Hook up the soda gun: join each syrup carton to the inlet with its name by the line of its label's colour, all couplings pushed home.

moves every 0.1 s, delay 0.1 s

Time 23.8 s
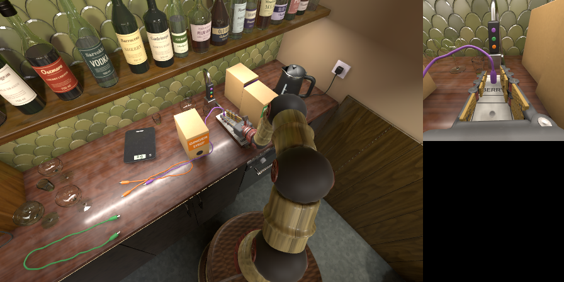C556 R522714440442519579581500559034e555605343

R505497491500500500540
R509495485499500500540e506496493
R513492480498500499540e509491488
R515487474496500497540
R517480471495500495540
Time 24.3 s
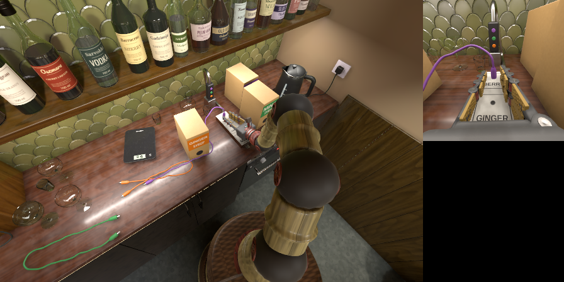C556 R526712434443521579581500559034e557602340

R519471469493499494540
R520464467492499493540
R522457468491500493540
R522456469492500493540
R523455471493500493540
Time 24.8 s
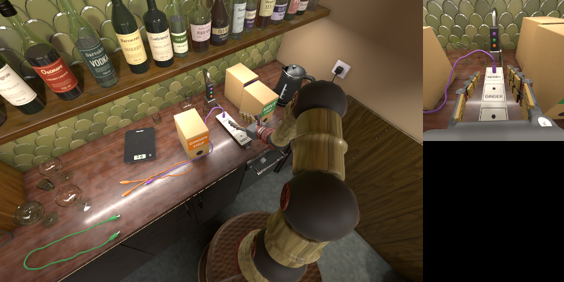C556 R536697419446537576581499558074e560580326

R525456473493500494540
R529458479494501494540
R533462486494501495536
R539470498494500495500
R544477510494500496500
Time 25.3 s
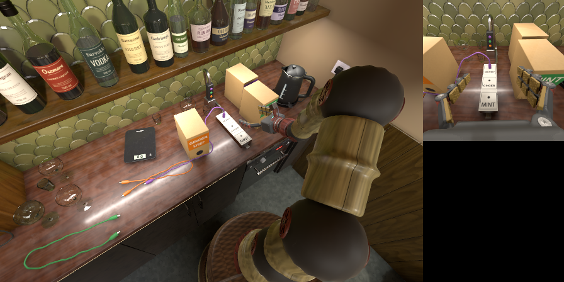C556 R550677409452550572582497557118e561557307

R547486523495500497500
R547493529495500498500
R545498532496500498500
R541500532496500498500
R532501529496500498500
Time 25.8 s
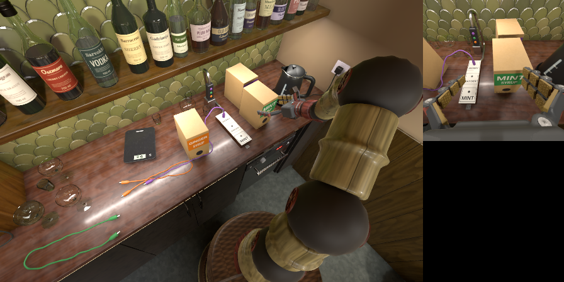C556 R573673421454559567582498558132e569556311

R524501524496500498500
R514502516497501498500
R506502510498501498500
R501500504499500499500
hold
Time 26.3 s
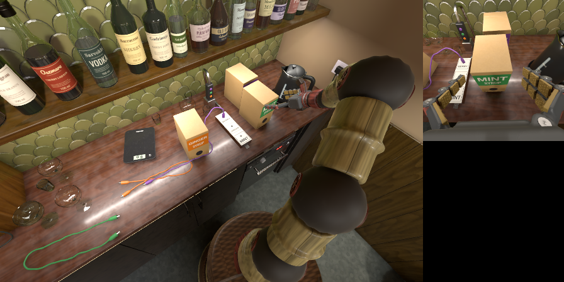C556 R582675431456564562581500558132e575561319

hold
hold
R497501500
R494504502
R491509506
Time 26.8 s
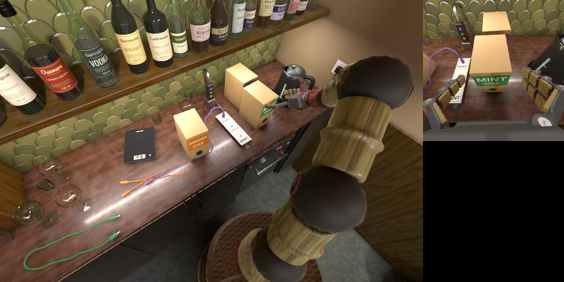C556 R582676431455564562581500558132e575562320

R488512510
R486515512
R486515512
R487514511
R488513509
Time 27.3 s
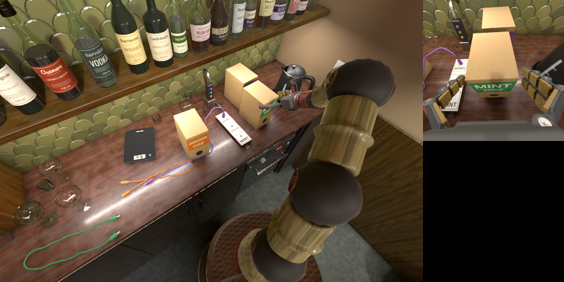C556 R577683437455564562581500558132e574567325

R491509507
R494505504
hold
R498500499
hold
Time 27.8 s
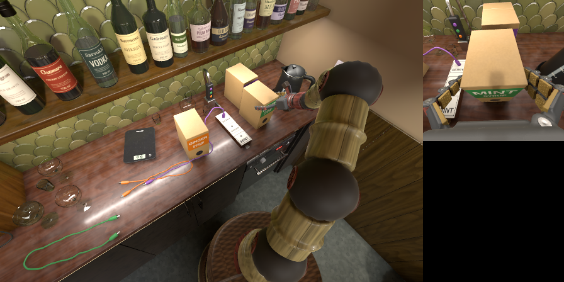C556 R574687440455564562581500558132e573570329

R499498499500500500477
hold
hold
hold
hold
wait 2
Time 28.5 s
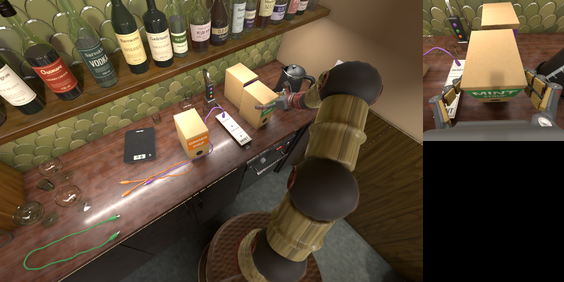C556 R574687441455564562581500558118e573570329

hold
hold
hold
R499498498500500500494
hold
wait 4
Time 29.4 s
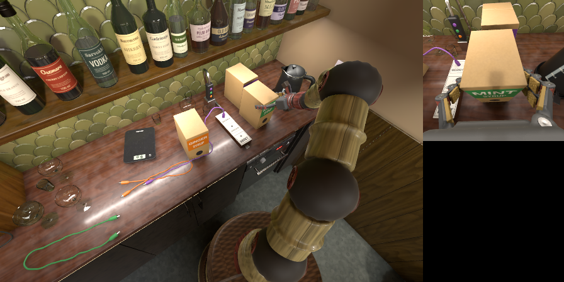C556 R574687440456564562581500558113e573570329

hold
R500498498500501500500
R500498498500502500500
R502498497499504500500
R503498497499506499500
R504498497499509499500
R505498497498511499500
R506498496498513499500
R508498496498513499500
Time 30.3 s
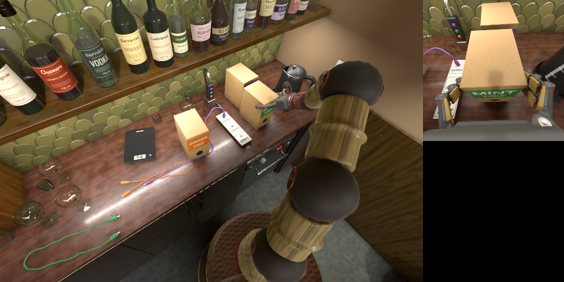C556 R574687440457564563583500556113e573570328

R509498495499512500500
R510498495498511499500
R511498494498510499500
R512498493498510500500
R513498493498511500500
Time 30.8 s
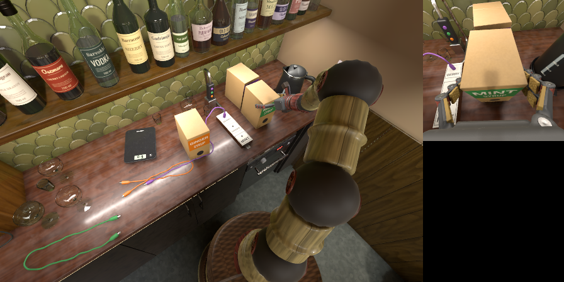C556 R576687440465565568589500546113e572568325

R514498492497511499500
R514499492497510499500
R514499492497510498500
R514500492498509498500
R514500493498509497500
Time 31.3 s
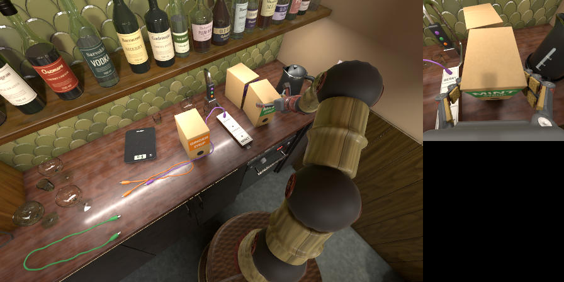C556 R578687440472564572593501536113e571567323

R515501493497509498500
R515501493497510497500
R515501493498510497500
R515502492498510496500
R515502492498509496500
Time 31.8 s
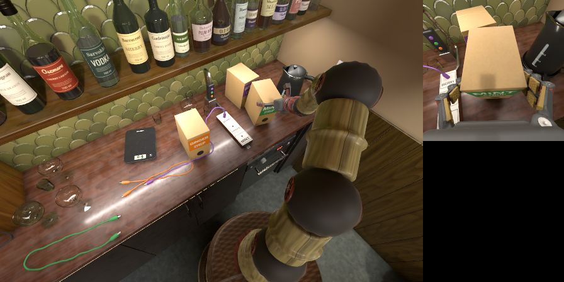C556 R579686440477562575596503527113e569567322

hold
R514503493497506495500
hold
hold
hold
R512502493
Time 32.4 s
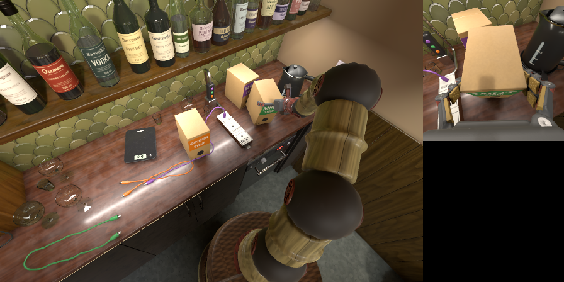C556 R580686440480562576597504523113e569567321

R512501494496504494500
R512500494494503494500
R512498495494503494500
R511497495495503494500
R511496495495502494500
R511494495495502493500
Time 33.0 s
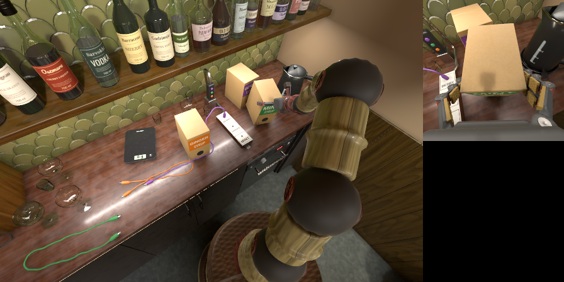C556 R580686440479565573597505524113e569565322

R510493495495502493500
R510491495495502493500
R510490494495502494500
R510492494497502494500
R509493495500503495500
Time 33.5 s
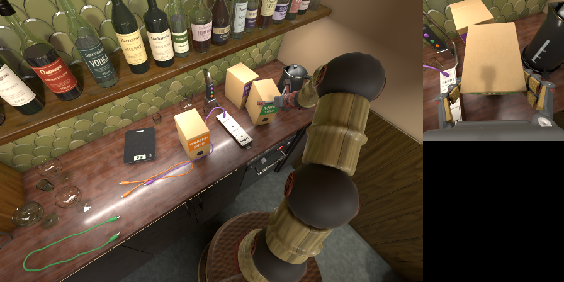C556 R579686439478570567596505527113e569563322

R506495496503503497500
R507497496504503497500
R507499497504503498500
R508500497
hold
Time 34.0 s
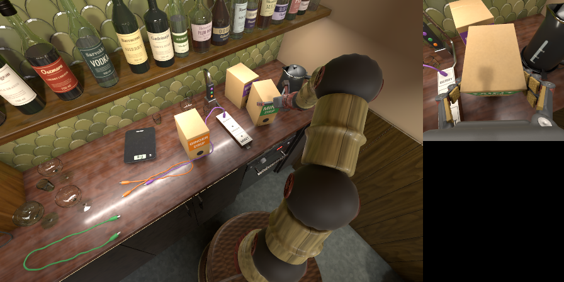C556 R579687440480569570596502526113e568564323

hold
hold
R506499496499502499500
R503499499497502498500
R501499501496502498500
